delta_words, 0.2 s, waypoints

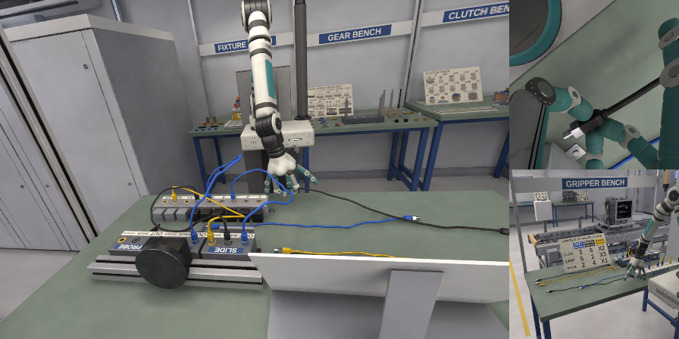R 82 425 724, 23 97 -4, -16 0 -99, 12, tips 0 -16 133, 94 -30 143, 7 11 132, -7 11 132, -90 -29 145. Base. Camera 473, -4 41 91, 99 11 0

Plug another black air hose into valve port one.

R left 21 down 3 near 12 tipaway 1 tipleft 2 close 12t500512491i500500500m496491494r505492493l500500500 B500500500
